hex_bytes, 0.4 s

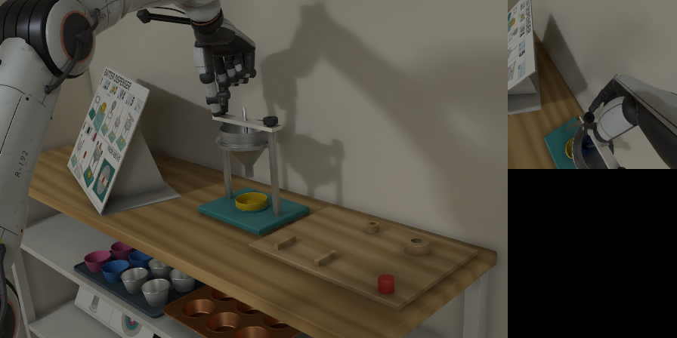R -95 305 1317, 1 100 0, 29 0 96, 15, tips 21 40 177, 22 90 178, 10 63 100, -14 58 89, -31 58 80. Camera 539, -2 33 94, 100 8 0

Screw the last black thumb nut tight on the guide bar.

7FF800800800800800F8D71087D7F88E37827FA800800800800800800800800800
